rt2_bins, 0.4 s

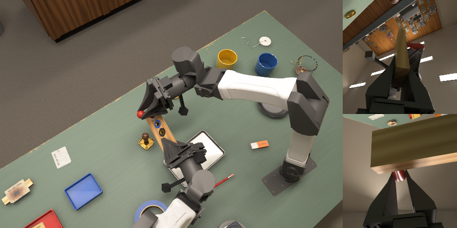R 423 52 198, 6 98 -21, -99 8 7, 22. L 327 31 154, 99 -16 2, 11 72 68, 18. Camera 50 205 982, 37 -26 -89, -53 -85 2

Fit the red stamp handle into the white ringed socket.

0 129 129 127 123 134 129 214 128 130 130 125 125 132 229
